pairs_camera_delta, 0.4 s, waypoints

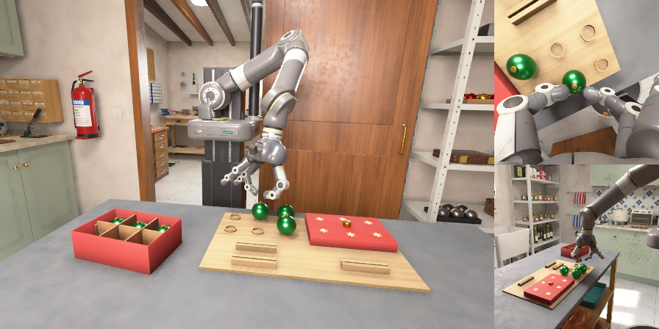R 40 94 785, -19 98 10, -79 -21 57, 21, tips 0 -24 158, 30 125 157, 0 21 161, -30 122 160. Camera 370, 3 -97 -24

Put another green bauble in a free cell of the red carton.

position x=-1 y=+20 z=+5 rotation rx=+0.0 ry=-0.1 rz=+0.0 grip=+1 thumb thumb_x=+0 thumb_y=+0 thumb_z=+0 index index_x=+0 index_y=-1 index_z=+1 middle middle_x=+0 middle_y=+1 middle_z=+0 ring ring_x=+0 ring_y=+4 ring_z=-4
